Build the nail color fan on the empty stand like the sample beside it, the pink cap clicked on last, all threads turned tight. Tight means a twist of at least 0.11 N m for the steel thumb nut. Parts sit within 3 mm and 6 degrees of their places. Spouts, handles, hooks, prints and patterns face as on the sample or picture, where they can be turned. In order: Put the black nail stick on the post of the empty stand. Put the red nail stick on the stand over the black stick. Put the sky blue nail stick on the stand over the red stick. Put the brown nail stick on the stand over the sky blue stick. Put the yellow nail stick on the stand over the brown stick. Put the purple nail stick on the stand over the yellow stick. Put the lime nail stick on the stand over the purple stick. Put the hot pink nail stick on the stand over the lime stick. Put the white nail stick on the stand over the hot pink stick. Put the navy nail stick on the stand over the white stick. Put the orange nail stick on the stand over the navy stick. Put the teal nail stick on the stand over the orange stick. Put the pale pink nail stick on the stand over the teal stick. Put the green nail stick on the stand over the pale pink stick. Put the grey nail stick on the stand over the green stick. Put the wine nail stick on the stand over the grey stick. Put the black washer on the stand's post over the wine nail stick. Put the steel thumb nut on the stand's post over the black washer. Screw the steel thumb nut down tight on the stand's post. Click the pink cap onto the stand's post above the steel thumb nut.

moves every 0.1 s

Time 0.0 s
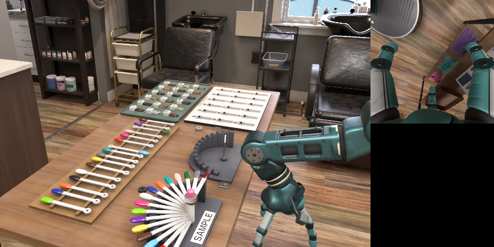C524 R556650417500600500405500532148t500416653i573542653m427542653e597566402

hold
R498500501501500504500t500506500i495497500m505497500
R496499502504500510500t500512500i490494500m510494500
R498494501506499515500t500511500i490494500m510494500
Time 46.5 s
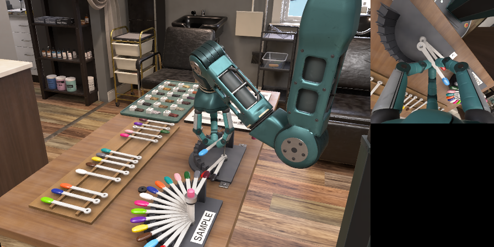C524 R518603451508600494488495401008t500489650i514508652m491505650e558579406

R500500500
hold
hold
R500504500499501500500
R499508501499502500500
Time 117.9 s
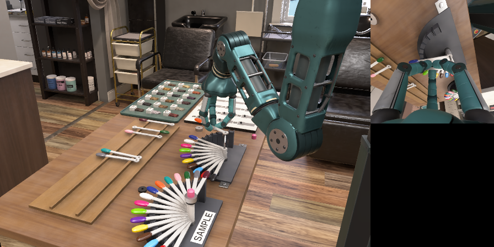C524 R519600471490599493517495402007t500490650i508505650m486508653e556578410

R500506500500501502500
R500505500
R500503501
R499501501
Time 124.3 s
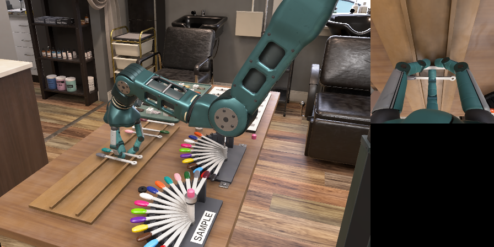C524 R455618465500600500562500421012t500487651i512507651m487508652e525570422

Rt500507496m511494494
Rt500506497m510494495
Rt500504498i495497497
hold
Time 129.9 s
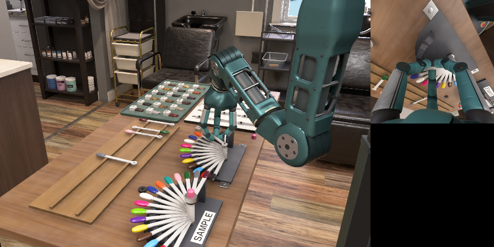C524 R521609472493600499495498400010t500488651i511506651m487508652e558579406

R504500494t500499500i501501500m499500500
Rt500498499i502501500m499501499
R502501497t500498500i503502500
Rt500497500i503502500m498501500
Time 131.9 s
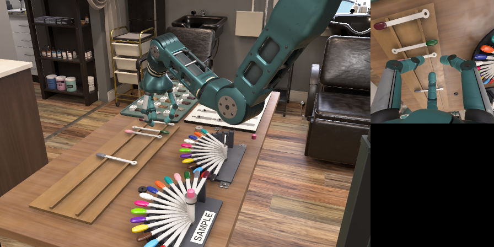C524 R475605494500600499549499413040t500472652i524514653m475514652e530568434

R467513516501488500500
R481514510501493501500
R493512504501497501500
R499508501
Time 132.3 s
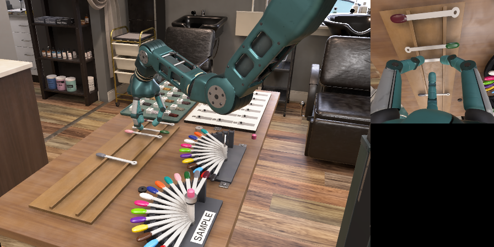C524 R467610497500600500557500418040t500472652i524514653m475514652e524564438

hold
R500502500
hold
hold
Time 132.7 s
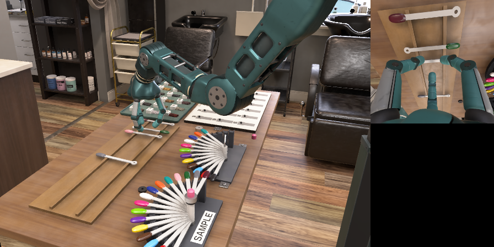C524 R467611497500600500557500418040t500472652i524514653m475514652e524564438

hold
R501501500i499499500
R500510500t500506500i494497500m505497500
R500520500t500512500i489494500m510494500
R500519500t500512500i489494500m510494500
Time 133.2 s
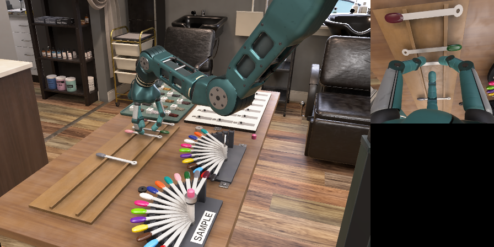C524 R467615497500600500557500418029t500478653i519511653m479512653e525564437

R500513500t500505500i495497500m509495500
R500507500t500504500i496498500m505497500
R500504500t500502499i496498498m502499498
Rt500506497i492495496m506497496
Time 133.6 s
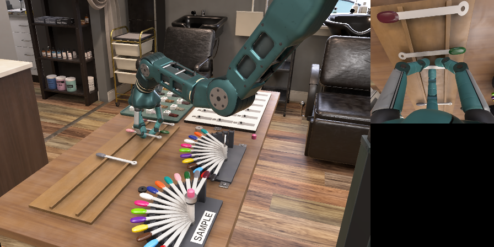C524 R467618497500600500557500418014t500485653i513508653m486508653e525565437

Rt500508496i489494494m510494494
Ri490494495
hold
hold
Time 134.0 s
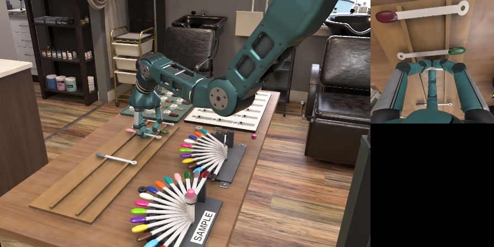C524 R467618497500600500557500418008t500489650i508505651m486508652e525565437

R500494500
R503487499500501500500
R514480494500506501500
R528477488499512501500
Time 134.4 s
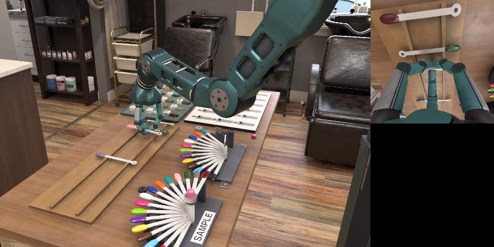C524 R469614497499600500554501416007t500490650i508504650m486508652e527566436

R541476482498518502500
R550477478498522502500
R555480476497523502500
R555482476497524502500
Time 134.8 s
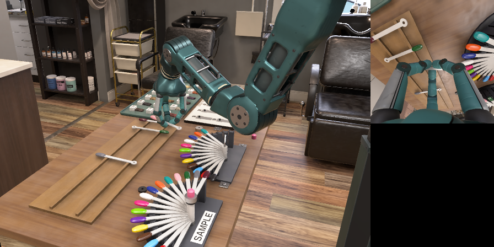C524 R489604488495600498528500404007t500490650i508504650m486508652e538573428

R555485476497524502500
R555487476497524502500
R554488477497524502500
R550491478497522501500
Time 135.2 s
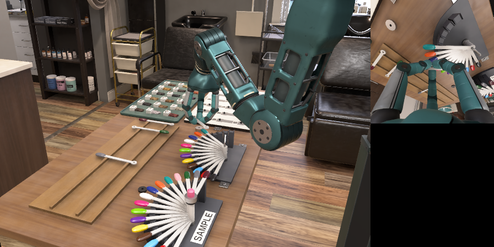C524 R512598478490599498493497400007t500490650i508504650m486508652e549577418

R538497483497517501500
R526502489498512500500
R513506495
R504507498
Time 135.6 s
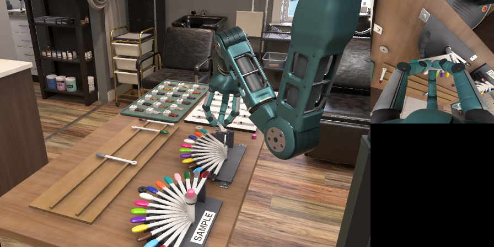C524 R524598473488599497475494403007t500490650i508504650m486508652e555578412

R500505500
hold
hold
R500500500
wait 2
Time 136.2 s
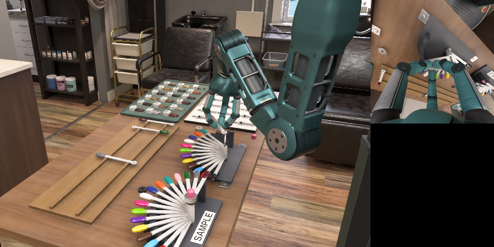C524 R524600473489599497476494403007t500490650i508504650m486508652e555578411

R501503499501499500500
R501506499501498499500
R501506499
R501505500
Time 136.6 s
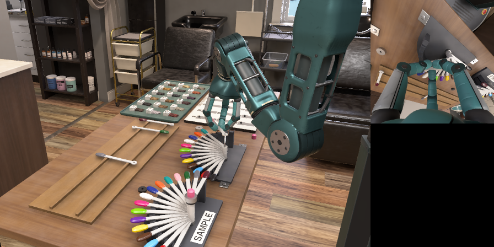C524 R524602473490599498477495403007t500490650i507504650m486508652e556578410

R501503501
R500502501
hold
R499500499
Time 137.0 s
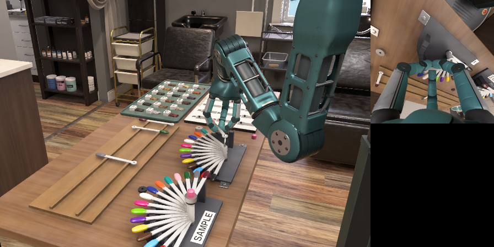C524 R524602473490599497477495403007t500490650i507504650m486508652e556578409

hold
hold
hold
R500502500
R499505500501500501500
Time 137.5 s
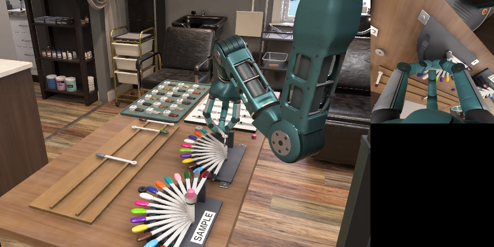C524 R524603473490599498477495403007t500490650i507504650m486508652e556579409

R499510500
R500513499501501501500
R501512499
R500508500
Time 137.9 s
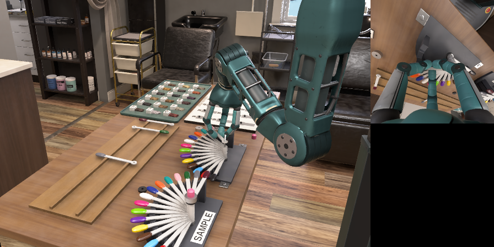C524 R524608473488599499477496403007t500490650i507504650m486508652e558579406

hold
R500501500
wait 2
R501501496t500502499i496498497m509495495
R503501493t500496501i502501500m504498498
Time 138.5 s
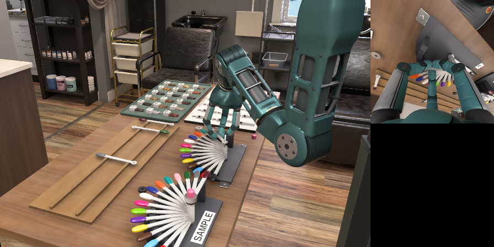C524 R524608472488599499476496403007t500490650i507504650m486508652e559579405

Rt500490502i509505502m497502500
R501501496t500489502i512507503m495503500
Rt500491501i511507502m495503501
R500500499t500496501i506503501m495503501
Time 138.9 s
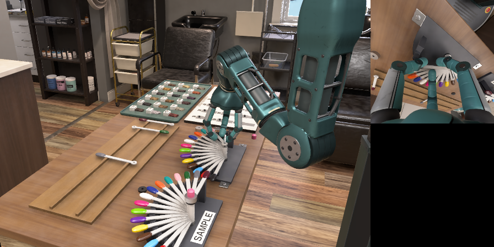C524 R525608471488599499476496403025t500479652i518510652m482510652e559579404

Ri502501500
R500499501t500497500i502501500m495503501
R500493500t500495500i504502500m496502500
R497487502t500494500
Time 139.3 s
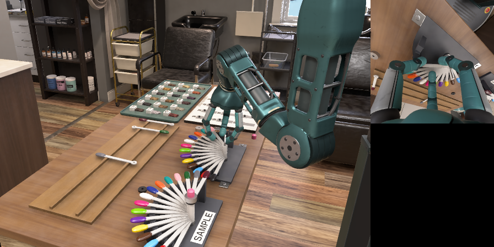C524 R525607471488599499476496403034t500475652i521512652m477513653e559579404

R484486509500501499500
R469489518500502498500t500499500
R455495527500502497500
R447500531500503497500t500501500
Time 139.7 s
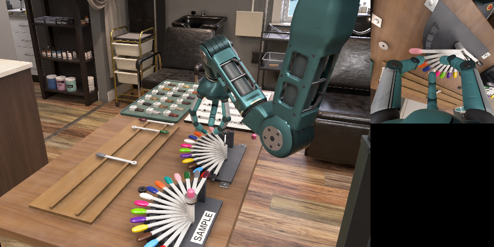C524 R513603477491600499474497403038t500472652i524514653m476514652e550577416

R443502533500503497500
R443504533500503497500
R444506532501503497500
R445509531501503498500
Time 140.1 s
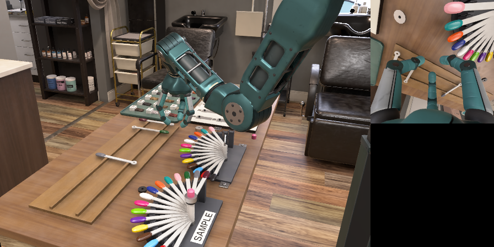C524 R490604491496600499470498405038t500473652i524514653m476514652e531569432

R448510530501503498500
R453511528501502498500
R464513522501502499500
R477515514
